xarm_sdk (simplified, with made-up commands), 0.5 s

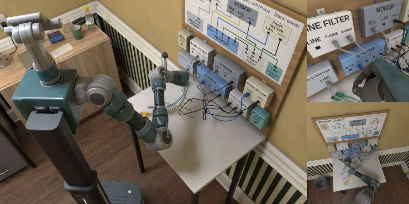R 461 -472 176, 68 -5 -73, -11 -99 -3, 0, tips 14 42 124, 17 53 125, 6 43 68, -10 40 61, -21 40 55. Base. Camera -626 -485 1248, 64 11 -76, 8 -99 -8
arm.set_servo_cartesian([460.8, -471.8, 175.8, -177.7, -42.8, -7.9])
arm.set_gripper_position(0)
arm.move_thumb(14.1, 42.2, 123.8)
arm.move_index(17.1, 53.4, 125.3)
arm.move_middle(6.4, 43.5, 68.2)
arm.move_ring(-10.0, 40.1, 60.7)
arm.move_little(-20.8, 39.8, 54.6)
base.move(0.0, 0.0, 0.0)

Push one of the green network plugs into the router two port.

arm.set_servo_cartesian([532.5, -505.7, 92.8, -180.0, -38.8, 5.6])
arm.move_thumb(14.9, 44.9, 122.8)
arm.move_index(17.6, 50.2, 124.2)
arm.move_ring(-10.0, 41.2, 59.2)
arm.move_little(-20.7, 40.8, 54.0)
base.move(0.1, -0.1, 0.0)
